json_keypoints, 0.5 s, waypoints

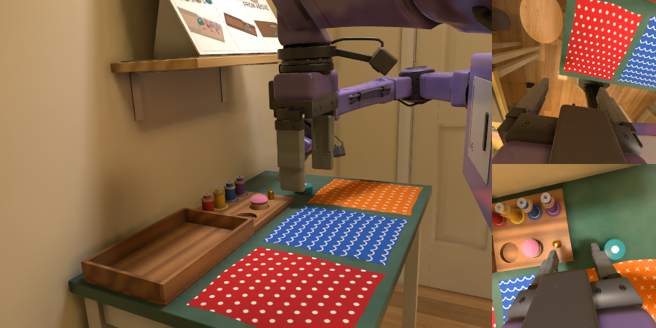R 521 -252 79, 50 -8 -86, -16 -99 0, 65. L 360 250 232, 0 0 -100, -17 -99 0, 94. Base. Camera 252 758 373, 34 -91 -24, -94 -34 -5
{"right": {"points": [461.2, -242.8, 182.8, 527.6, -210.6, 79.1, 514.0, -294.4, 79.1]}, "left": {"points": [359.6, 249.5, 351.6, 350.3, 193.6, 231.5, 369.1, 306.0, 231.7]}, "base": [0.0, 0.0, 0.000]}

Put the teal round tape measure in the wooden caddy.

{"right": {"points": [439.1, -314.7, 170.1, 505.2, -282.8, 66.2, 491.4, -366.6, 66.4]}, "left": {"points": [359.6, 249.4, 351.6, 350.3, 193.6, 231.4, 369.1, 306.0, 231.9]}, "base": [-0.2, 0.0, 0.000]}
